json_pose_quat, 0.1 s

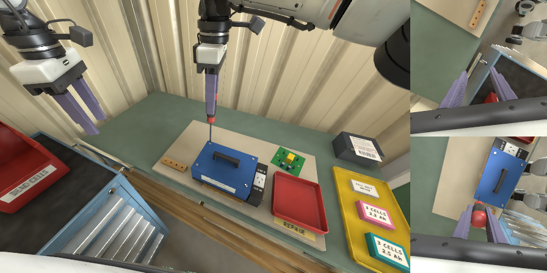R 507 41 268, -1 0 -100, -100 9 0, 29. L 400 350 257, 1 0 -100, -94 -34 0, 54. Base. Head 8 45. Camera 151 11 498, 70 10 -71, 14 -99 0
{"right": {"position": [0.507, 0.041, 0.268], "rotation": [0.002, 0.675, -0.738, -0.001], "gripper": 0.029}, "left": {"position": [0.400, 0.350, 0.257], "rotation": [0.000, 0.820, -0.573, 0.004], "gripper": 0.054}, "base": [0.000, 0.000, 0.000], "head": [0.138, 0.787]}

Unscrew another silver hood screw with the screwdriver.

{"right": {"position": [0.507, 0.042, 0.268], "rotation": [0.000, 0.471, -0.882, 0.000], "gripper": 0.000}}
